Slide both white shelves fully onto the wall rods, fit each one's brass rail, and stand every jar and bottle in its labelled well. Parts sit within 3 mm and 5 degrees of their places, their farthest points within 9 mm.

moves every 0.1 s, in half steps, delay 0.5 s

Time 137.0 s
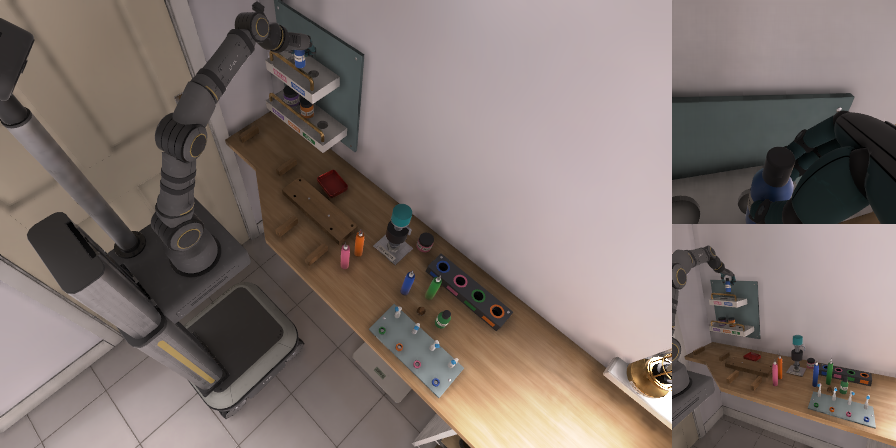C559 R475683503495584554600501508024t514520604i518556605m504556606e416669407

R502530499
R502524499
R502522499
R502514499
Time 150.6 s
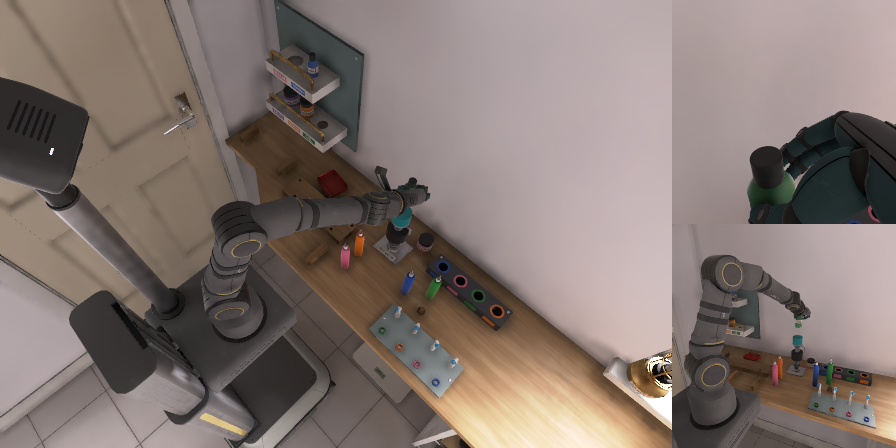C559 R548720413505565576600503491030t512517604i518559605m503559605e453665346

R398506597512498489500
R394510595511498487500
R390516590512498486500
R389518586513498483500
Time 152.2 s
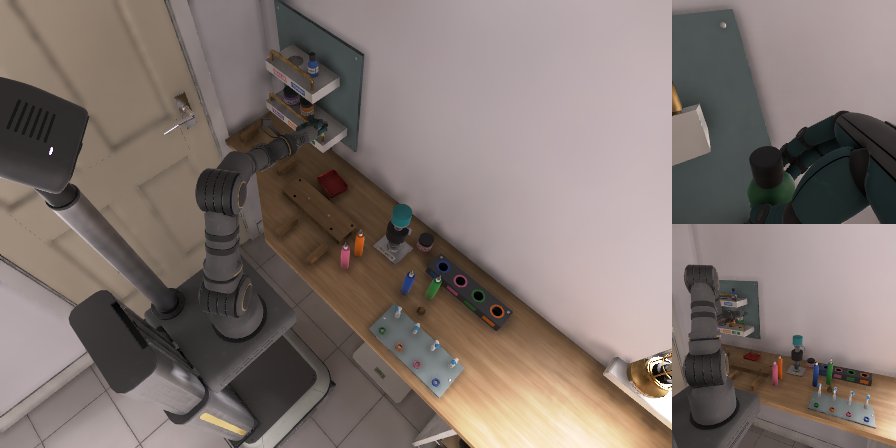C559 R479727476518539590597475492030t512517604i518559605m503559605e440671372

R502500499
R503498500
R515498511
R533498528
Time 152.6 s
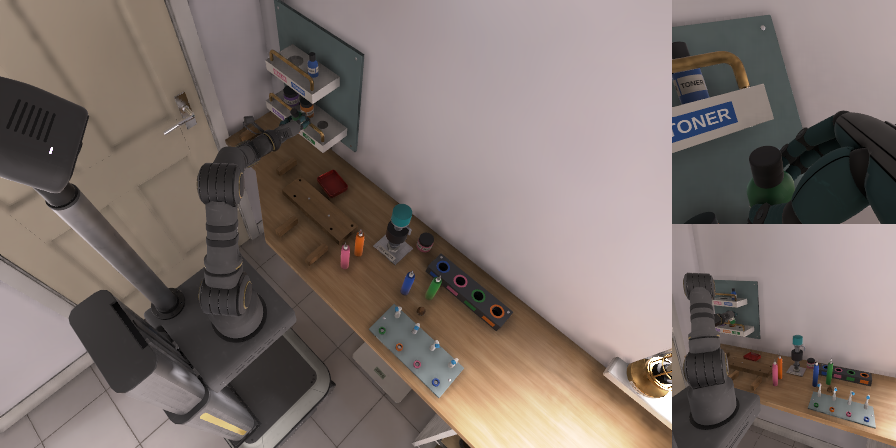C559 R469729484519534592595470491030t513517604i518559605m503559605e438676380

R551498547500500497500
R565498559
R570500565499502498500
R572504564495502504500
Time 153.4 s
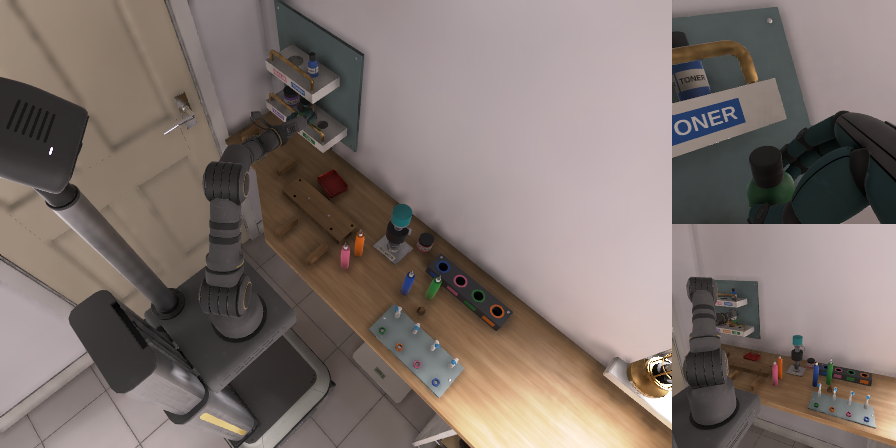C559 R475729491519533592595469491030t513517604i518559605m503559605e440680384

R510530507471500531500
R510530507471498531500
R509526506476498525500
R505524504483498517500
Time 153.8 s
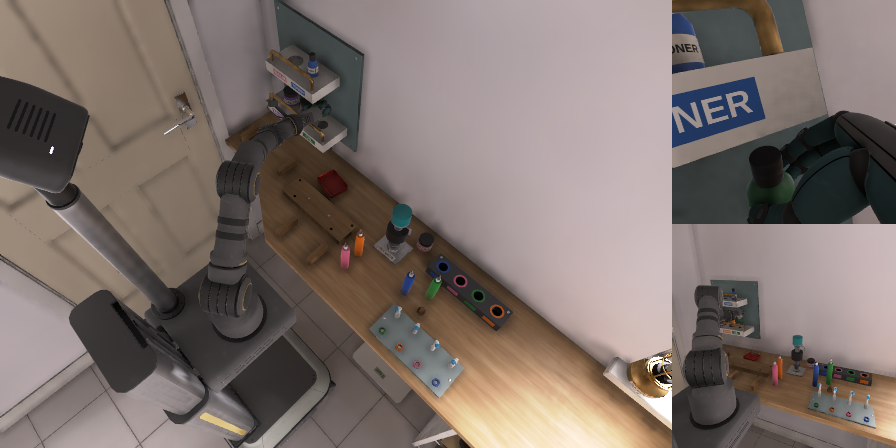C559 R485731500519540590596474491030t513517604i518559605m503559605e444687389

R503522500490500510500
R502522499
R502522499
R502520499
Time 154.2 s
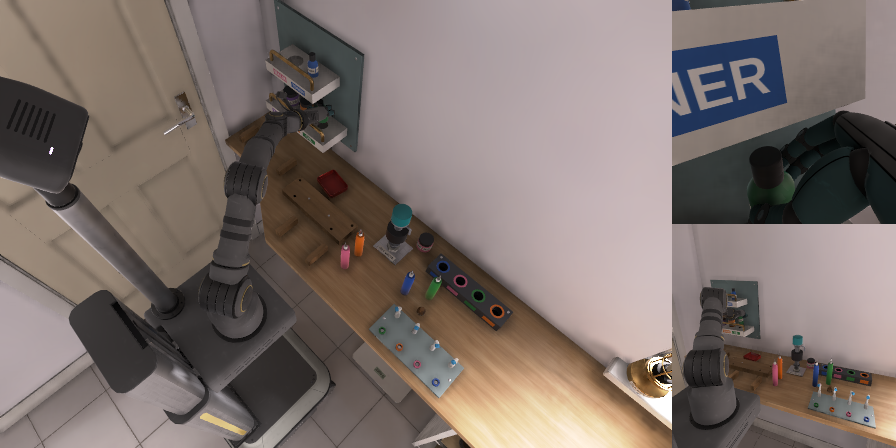C559 R487737502510557582599490494030t513517604i518559605m503559605e448689390

R500514497
R500508497
hold
hold
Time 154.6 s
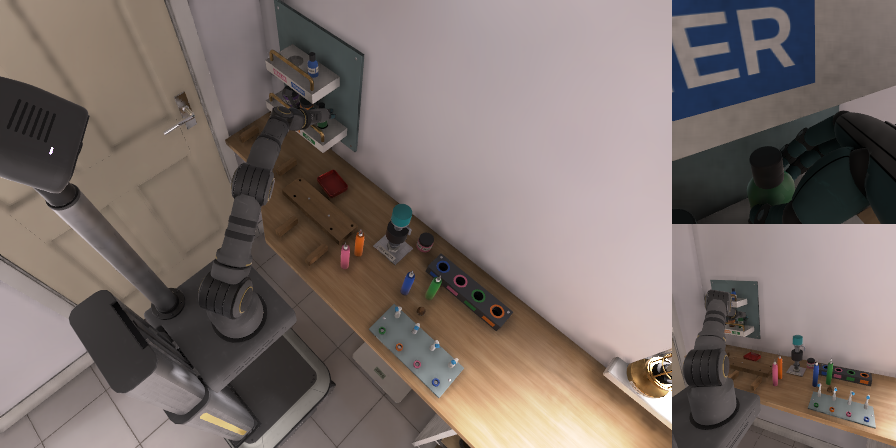C559 R488742503505564577600498495030t513517604i518559605m503559606e451692391

hold
hold
Rt500511498i500494499m501495499
R501498502t500503500i500498500m500499500
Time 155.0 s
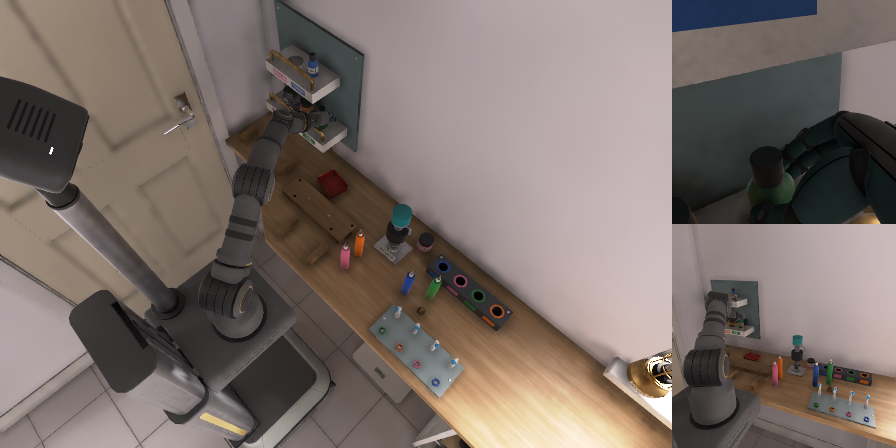C559 R488745503505564577600498495030t513517604i518559605m503559605e451693392

Rt500499500i500501500m500501500
Rt500499500i500501500m500501500
R502500499t500499500i500502500m500502500
Rt500498500i500502500m500502500
Rt500493500i500507500m500508500
R502498499i500507500m500508500
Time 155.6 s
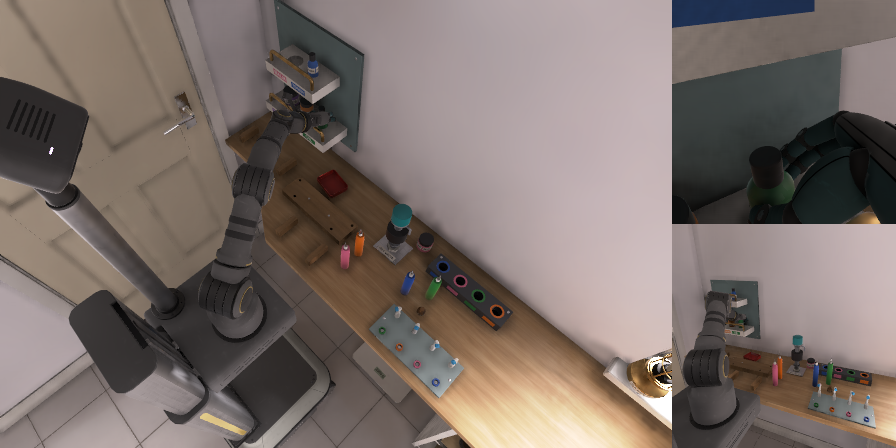C559 R487745503505564577600498495031t513516604i518560605m503559606e451693392

Rt500496500m500506499
hold
R502498496
hold
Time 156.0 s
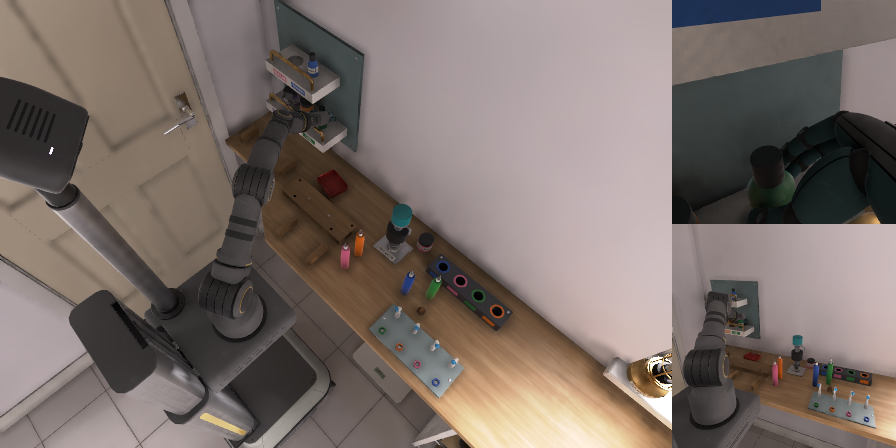C559 R487745503505564577600498495035t512514605i518562606m503562606e451693392

hold
hold
hold
R496480481
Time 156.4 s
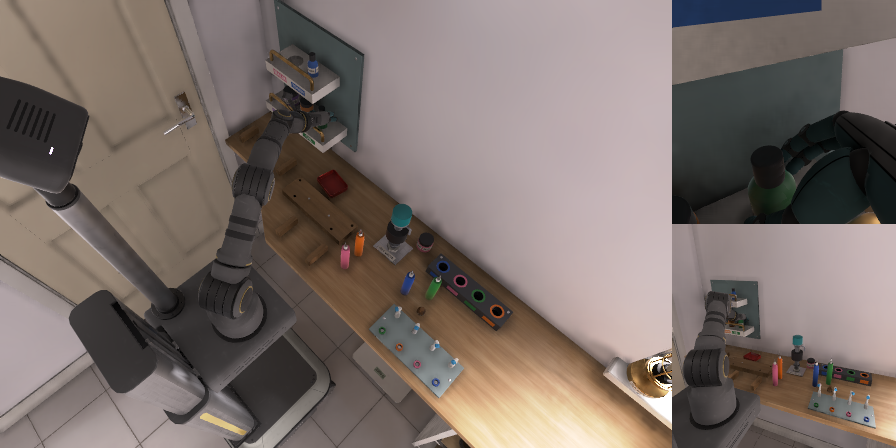C559 R487745503505564577600498495048t512509605i518569606m503570605e451693392

R489464461
R479452434e478424447
R471456412
R464470393
R461482382
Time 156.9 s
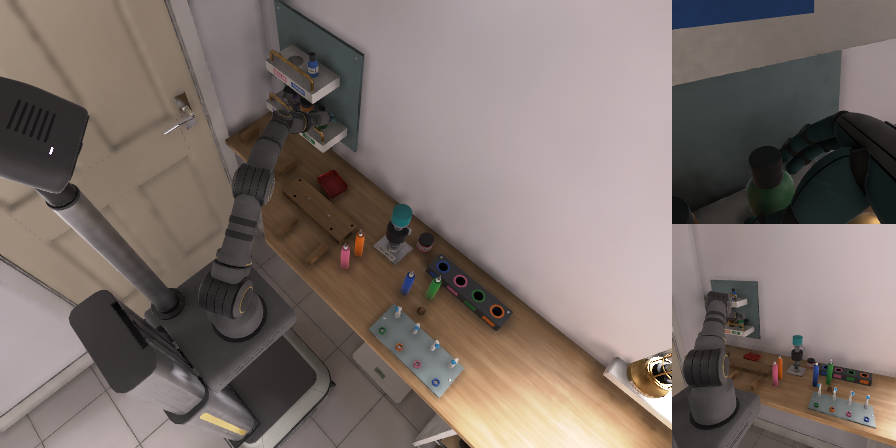C559 R488745503505564577600498495048t512509605i518569606m503570605e451693392

R465492392
R473496416
R485500449
hold
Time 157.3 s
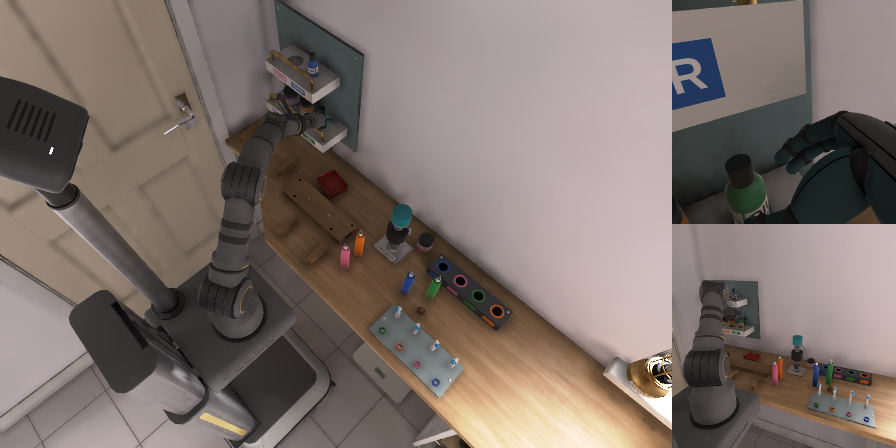C559 R484738492505564577600498495048t512509605i518569606m503570605e448683385

hold
hold
hold
R502498499
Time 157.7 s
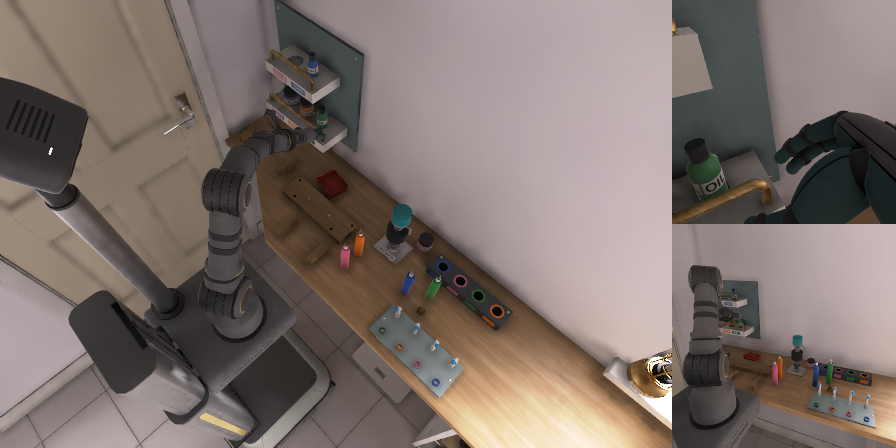C559 R478736475505564577600498495048t512509605i518569606m503570605e443671371

B500494500
B501482500
B501468499
B501455499
B501445498
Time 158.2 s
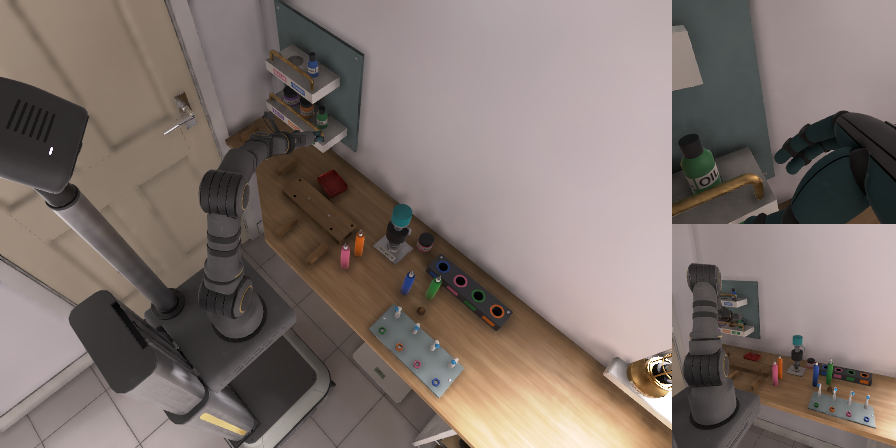C559 R477736473505564577600498495048t512509605i518569606m503570605e443670369

B502437499
B502433498
B502430499
B502431498
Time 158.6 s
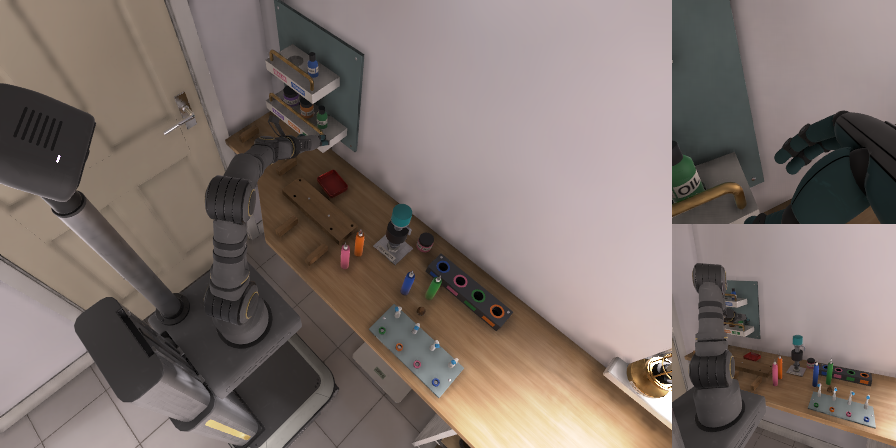C559 R483736468505564577600498495048t512509605i518569606m503570605e447670365

B502434499
B502440498
B502449499
B501460499
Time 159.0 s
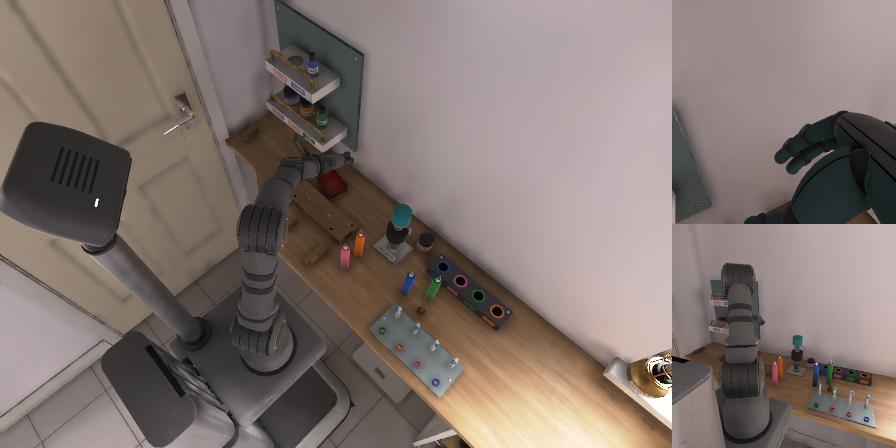C559 R502736450505564577600498495048t512509605i518569606m503570605e464670348

B501473499
B500486499
hold
hold
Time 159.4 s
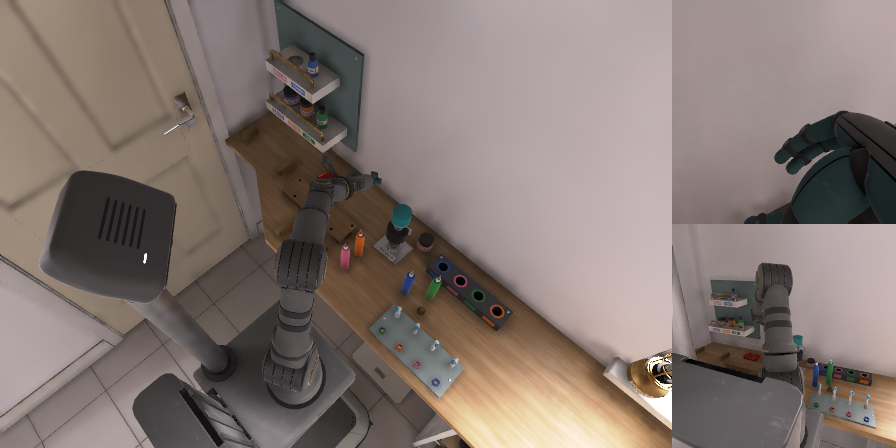C559 R521736432505564577600498494048t512509605i518569606m503570605e483670330

hold
hold
hold
hold
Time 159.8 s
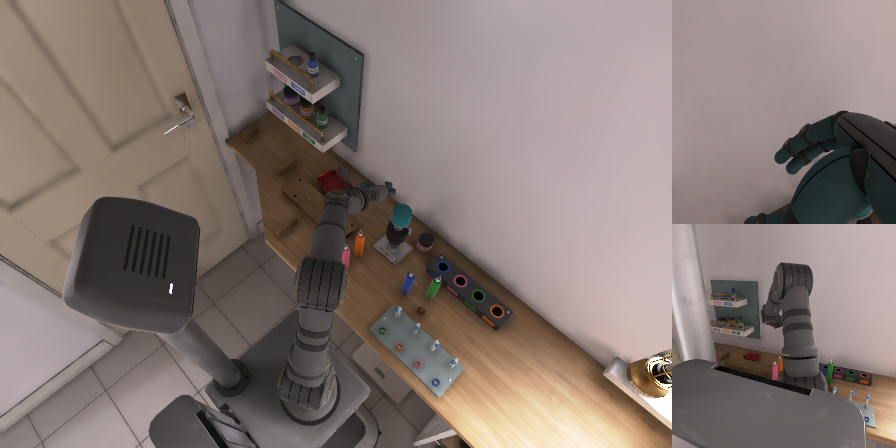C559 R528736425505564577600499494048t512509605i518569606m503570605e492670321

R521492492496490495500t500499500i500502500m500501500
R542486486492478493500t500494500i500507500m500507500
R565478477489468488500t500492500i500509500m500508500
R574476473485462486500
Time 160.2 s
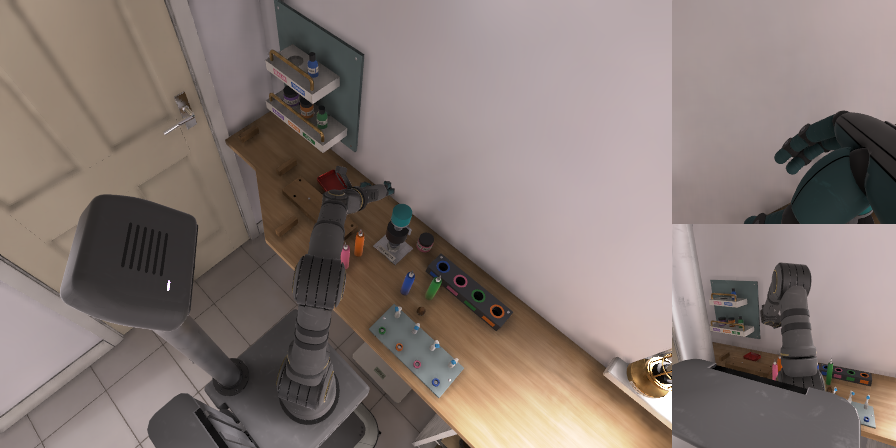C559 R528736425506564577600498494048t512509605i518569606m503570605e492670321

R578474470485458483500
R579476472485458483500
R578482470485458483500
R573490471484458485500
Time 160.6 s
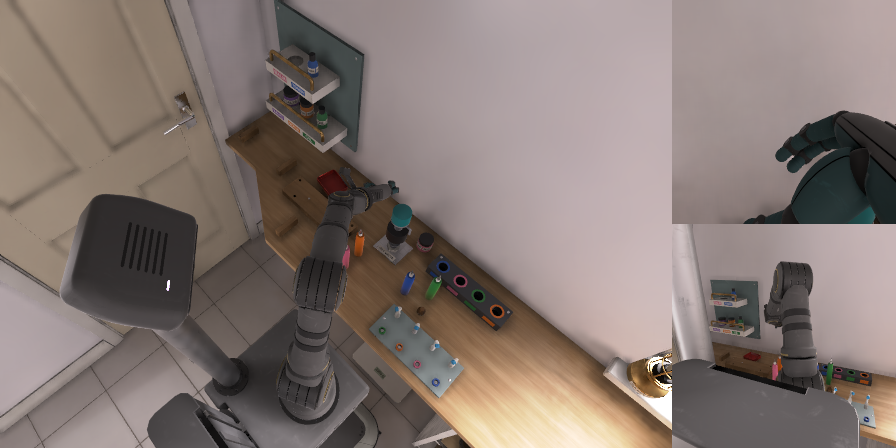C559 R531735424502566575600496501056t512506605i518573606m503574605e492669320

R570500471482458486500
R568508470482458486500
R564518468481460487500
R559526469481460487500
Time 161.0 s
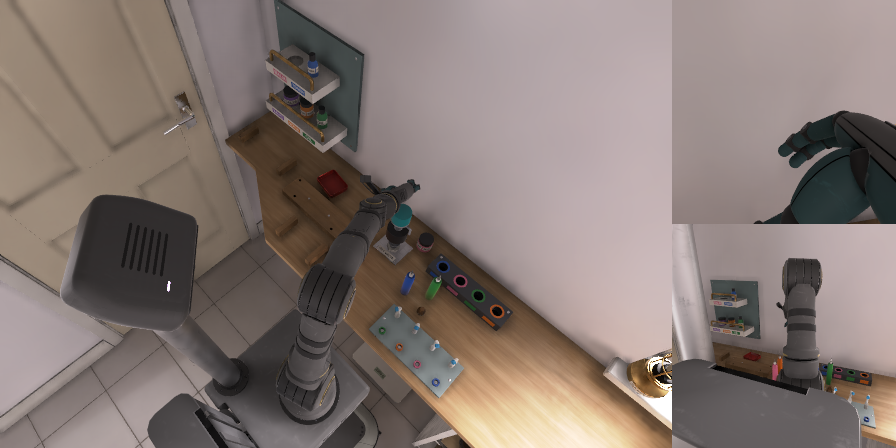C559 R543731419491572568596488526065t512501605i518578606m503578605e495667314

R555536470479460485500e539522519
R552544472479460485500
R547554476479460485500
R542562479481460487500
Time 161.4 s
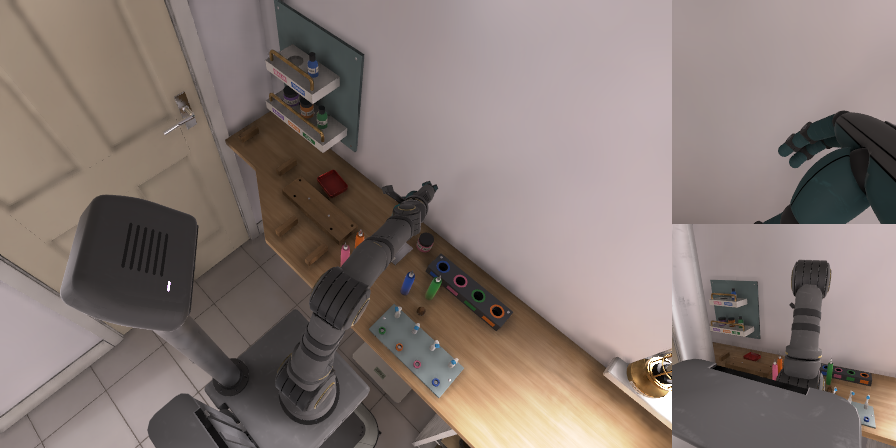C559 R555732414482580557585484550065t512501605i518578606m503578605e501668313

R535574487481460487500
R529584496481460487500
R521598505479460485500
R517610513479460485500
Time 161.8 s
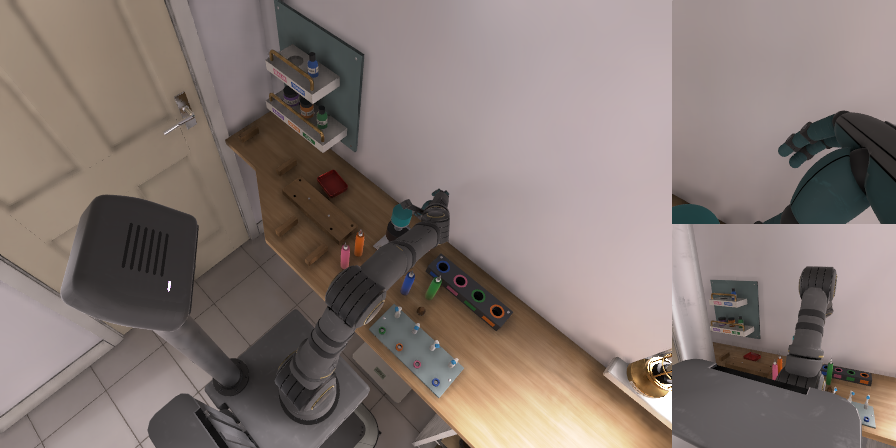C559 R564738408478588542570484570065t512500605i518578606m503578605e508671315

R512616516481460487500
R510616517482460486500
R506600515485466489500
R505578511487474489500
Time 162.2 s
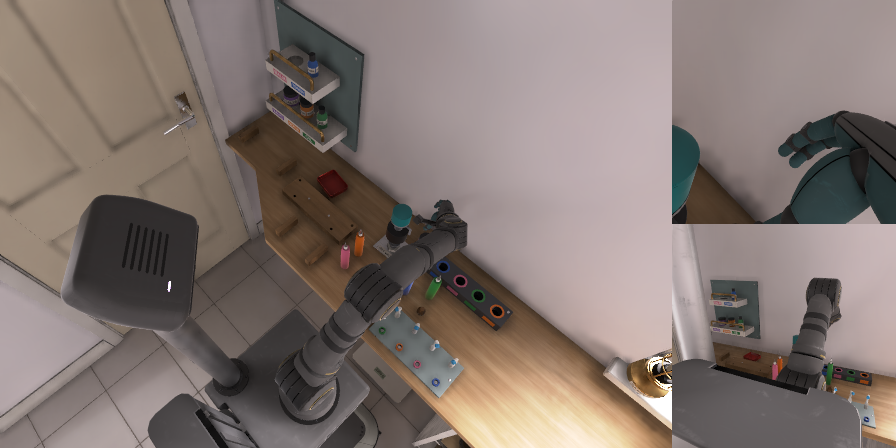C559 R569751406477594526550489586065t512500605i518578606m503578605e517678320

R502546506492484493500
hold
R500504500500498500500
hold
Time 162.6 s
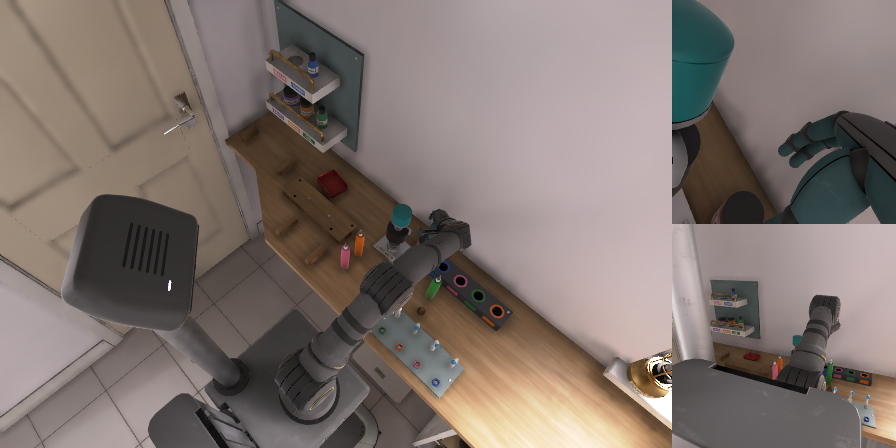C559 R572771408480598509527497596065t512500605i518578606m503578605e525692327

hold
R507518512
R512538523
R512558526
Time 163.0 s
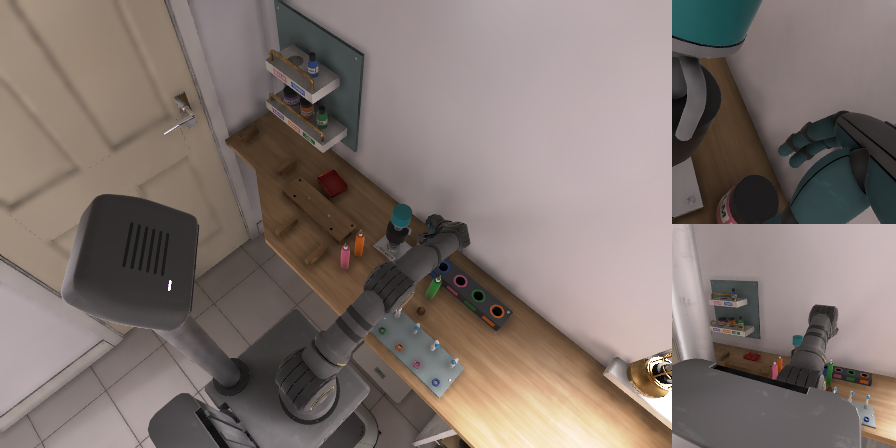C559 R572779409483599503518500598065t512500605i518578606m503578605e527700331

R509562518t500502500i500498500m500497500
R503558508t500508500i500493500m500491500
R501550502t500511500i500489500m500488500
R502534499t500511500i500489500m500488500
R502520499t500510500i500489500m500489500
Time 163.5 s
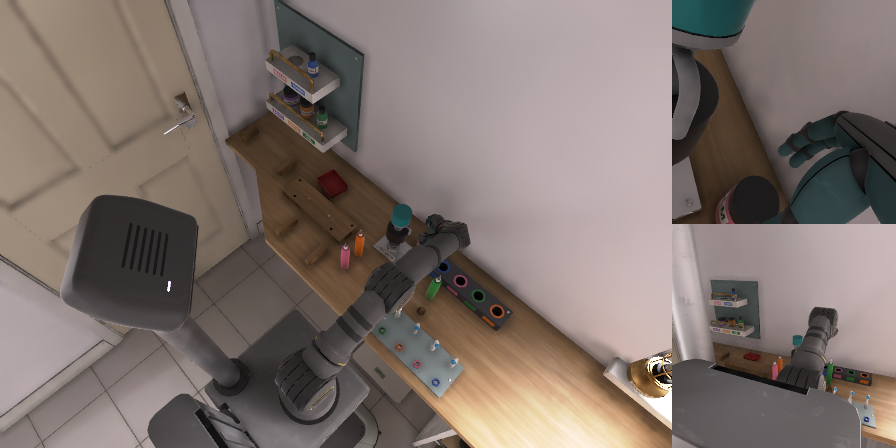C559 R573781411483598503518500598065t512501605i518578606m503578605e528704333

Rt500499500i500496500m501500500
Rt500506499m500499499
Rt501513499i499496499m500497499
Rt501517498i499492499m500495499
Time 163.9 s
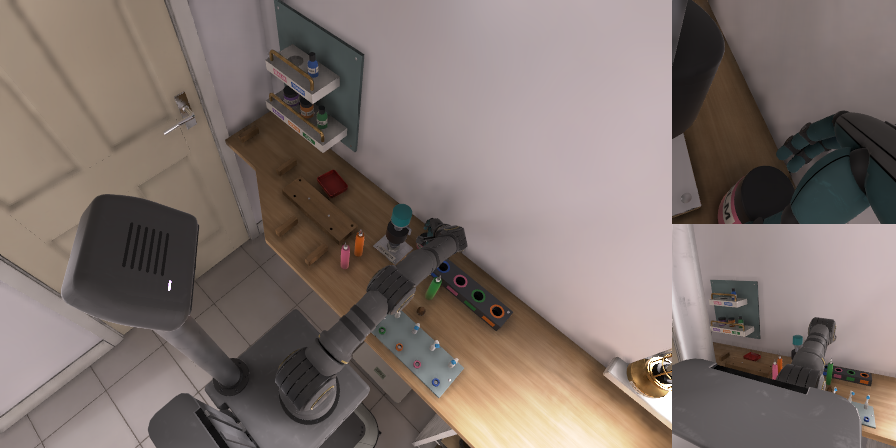C559 R574791413482598503518500598051t512507605i518572606m503570605e530713335

Ri499492498
R499496498t500518497i500489498m500492499
R498472494
R498442487
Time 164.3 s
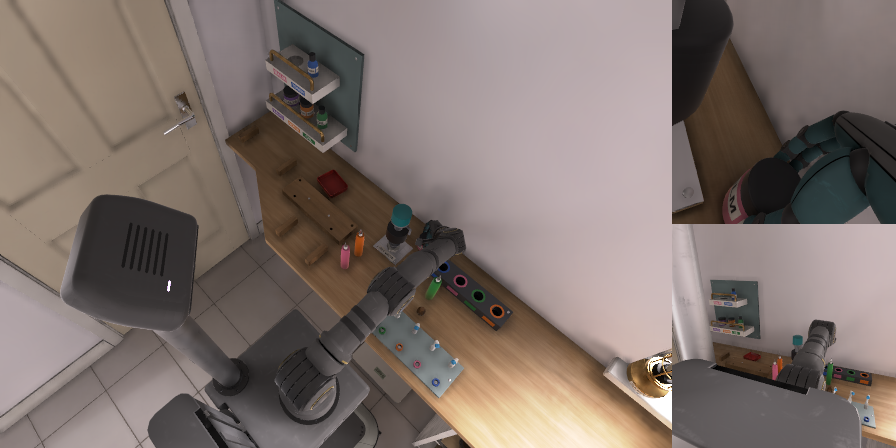C559 R574793413483598503518500598044t513509605i518565606m504566605e530715335

R496406481t501517497
R495386476500502500500
R494374472500508500500e466404478
R494370468498516501500
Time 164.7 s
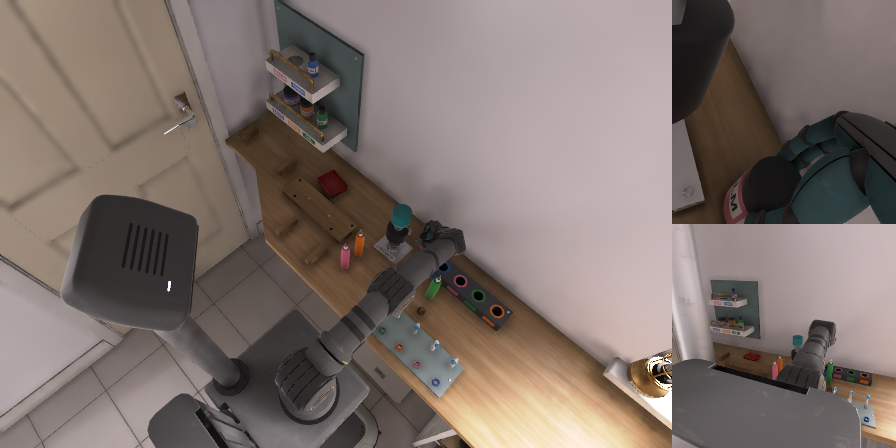C559 R574793413483598503518500598042t513511605i518565605m503566605e530714335

R493368463498526501500
R492368462497536502500
R492372459497544502500
R489376458497546502500
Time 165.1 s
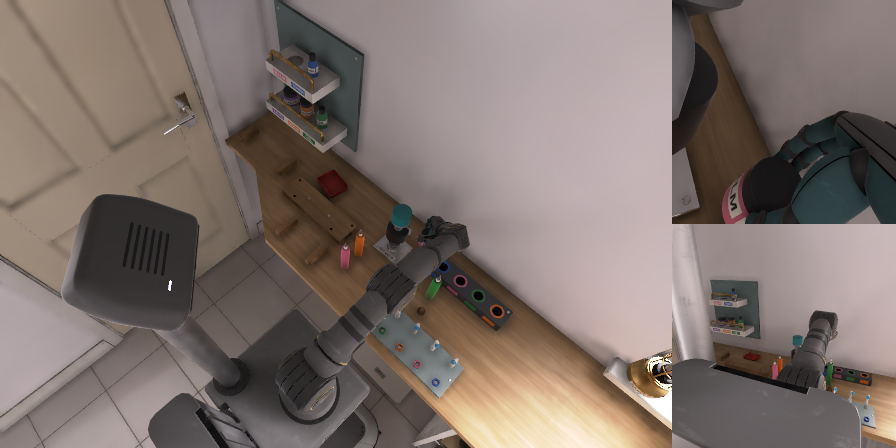C559 R573781411483598503518500598042t512511604i518565605m503566605e529704332

R489380458497548502500
R488382457497548502500
R488384457497550502500
R488388457498550501500
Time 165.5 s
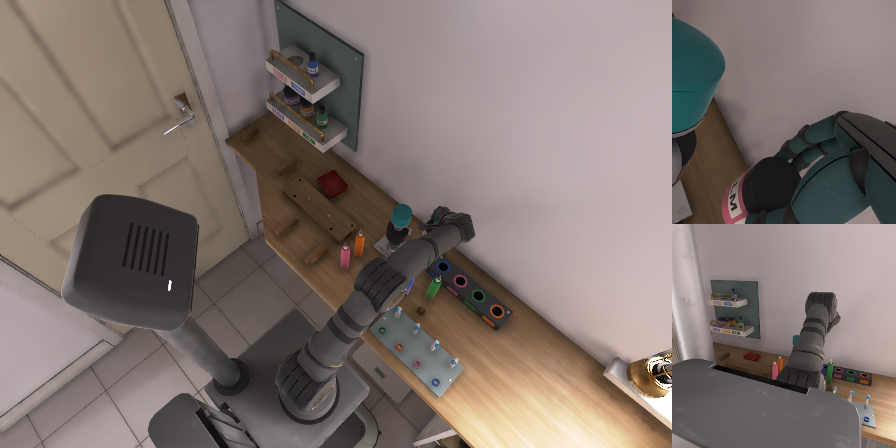C559 R572759405483598505531501595042t512511604i518565605m503566605e520687327

R488390457498550501500
R486394458499548498500
R485396456499550498500
R481400457499550498500
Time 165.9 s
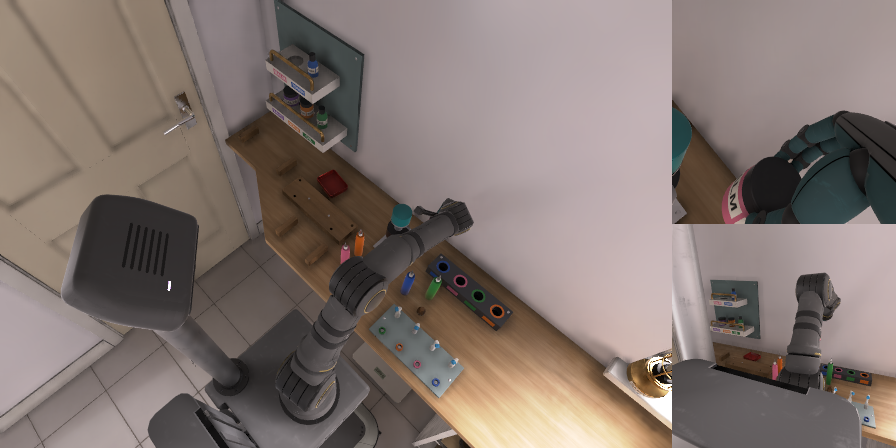C559 R570739398484598508556503583042t512511604i518565605m503566605e508674321

R475406456500550500500
R470414455500548500500
R463420456499548498500
R457426455499550498500
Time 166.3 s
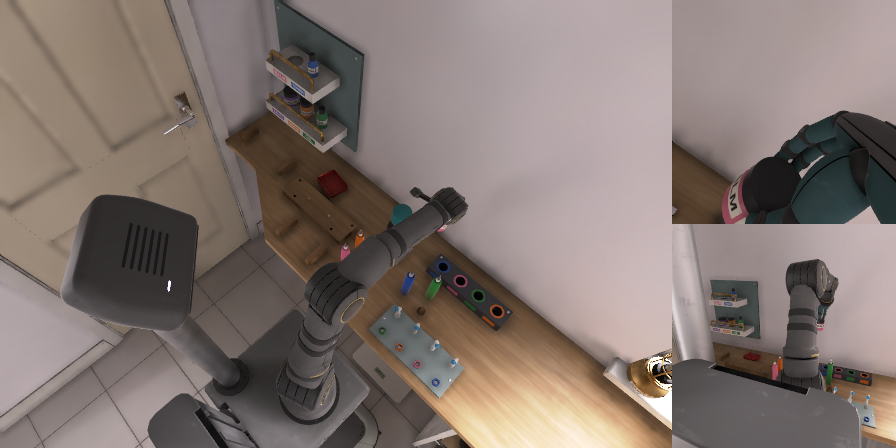C559 R568720391486598512577504563042t512511604i518565605m503566605e498668314

R451432457499550498500
R448438456500550497500
R443444455500550497500
R439450458500548497500
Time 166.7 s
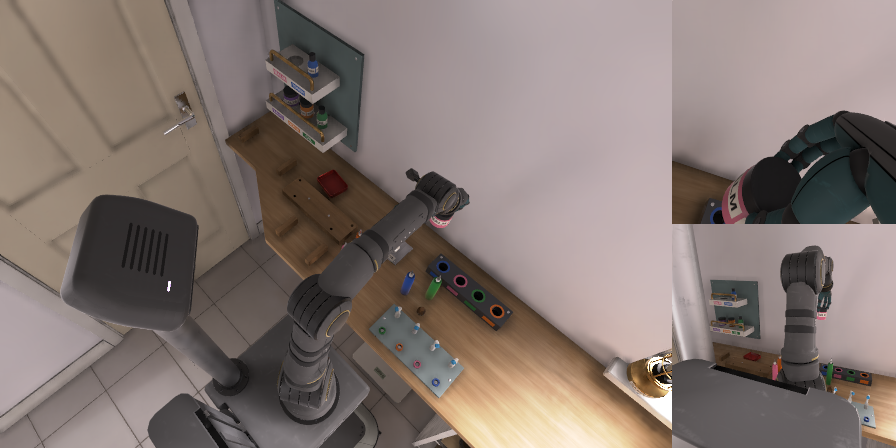C559 R564704384490598515592503539042t512511604i518565605m503566605e492664307

R444456461499544498500
R453464470499536498500
R470478482
R484490492498510501500
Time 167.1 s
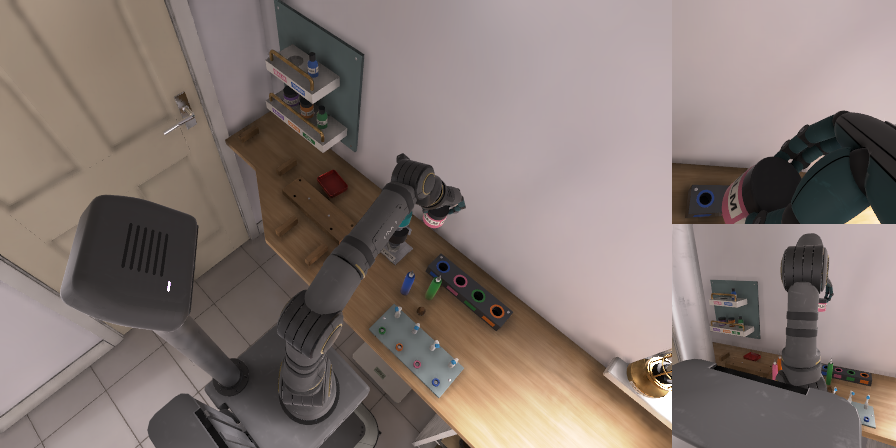C559 R556692376496598517599502510042t512511604i518565605m503566605e489662299

hold
hold
hold
hold
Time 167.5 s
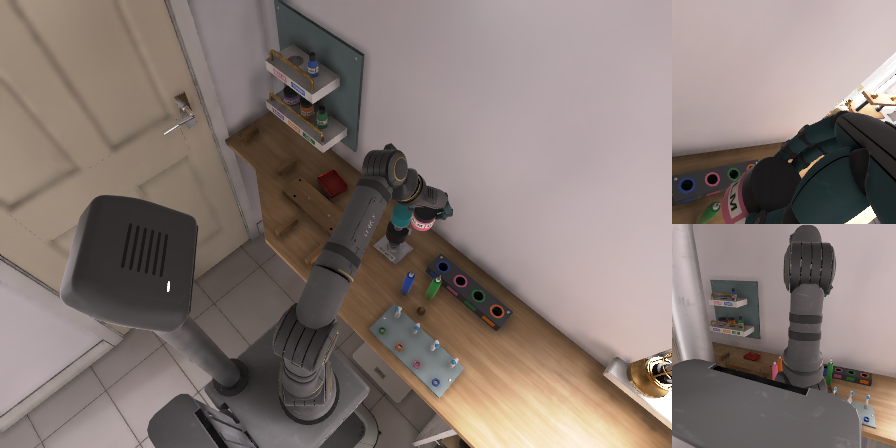C559 R547685369503598518599500484042t512511604i518565605m503566605e487662294

hold
R503500500
R503502500m501492498
hold
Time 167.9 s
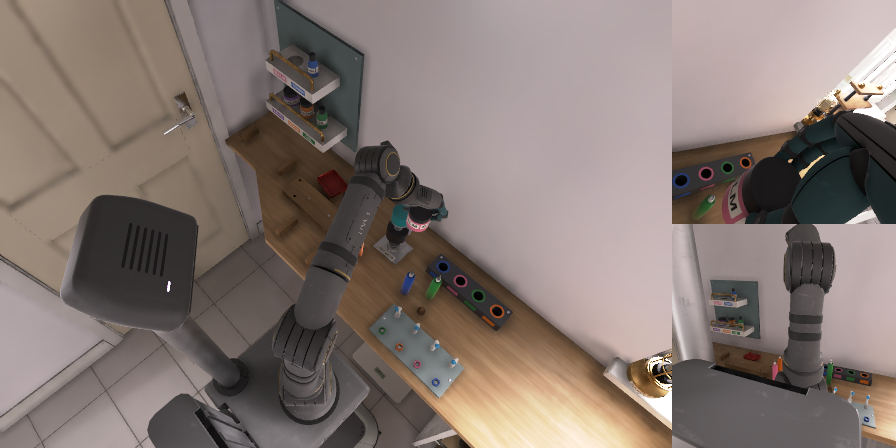C559 R545683368503598517598500480042t512511604i518565605m503566605e487662294

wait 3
B500505500
B500514501
B500526501
B499536502
B499546502
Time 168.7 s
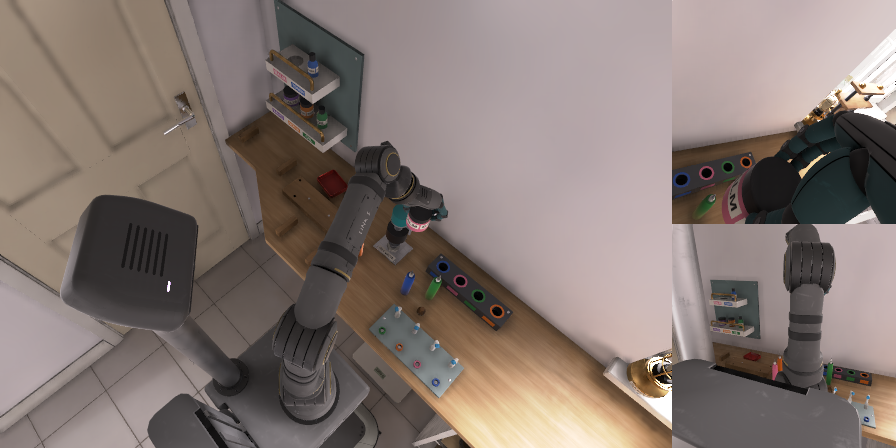C559 R545684368503599517598500480042t512511604i518565605m503565605e487662294

B499554502
B500562502
B500567503
B499572503
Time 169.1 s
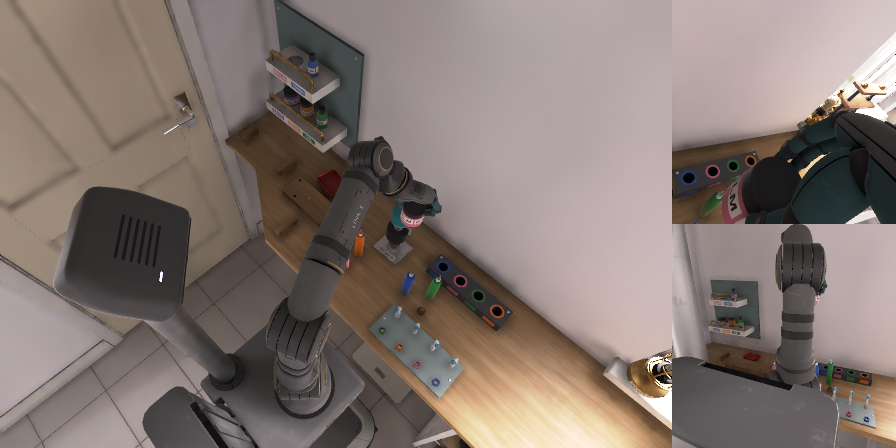C559 R541684373503598517598500480042t512511604i518565605m503565605e484662298

B499574503
B499575503
B499574504
R503500500 B499571503
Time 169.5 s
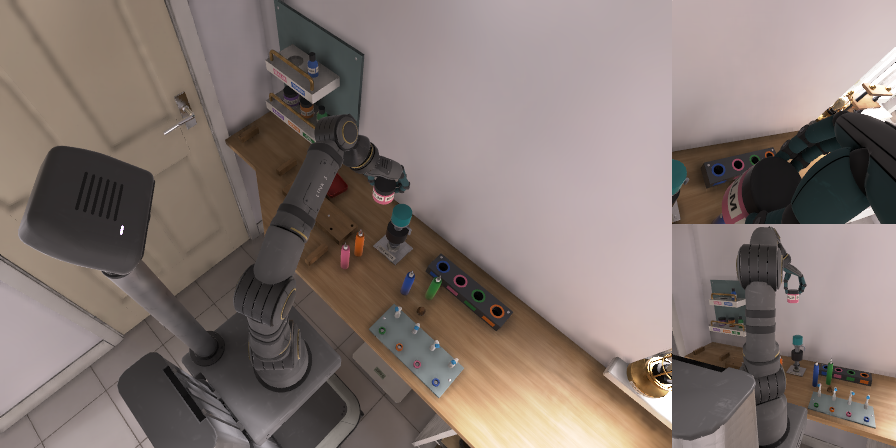C559 R524684389503598517598500481042t512511604i518565605m503565605e469662313

B499567503
B499561502
B499555502
B500546502
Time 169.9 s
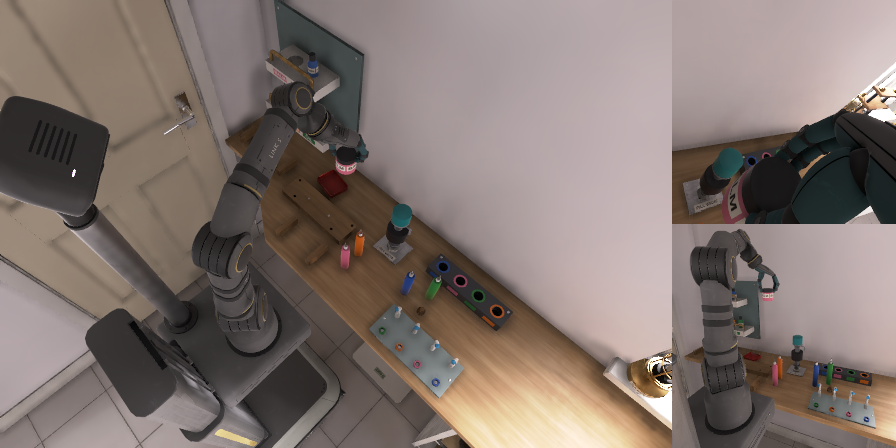C559 R503684411503599517598500481042t512511604i518565605m503565605e449662333

B500536502
B500526501
B499515501
B501508500
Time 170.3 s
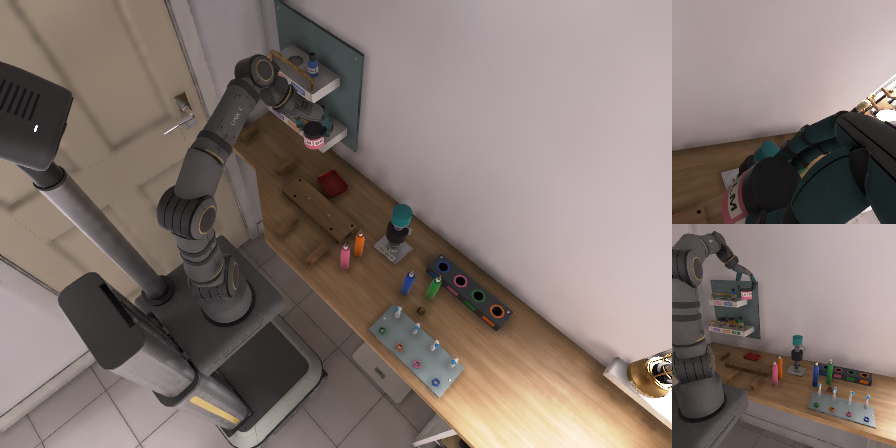C559 R483684430503599517598500482042t512511604i518565605m503565605e430662352

B504509500
B509520500
B513533500
B518545500
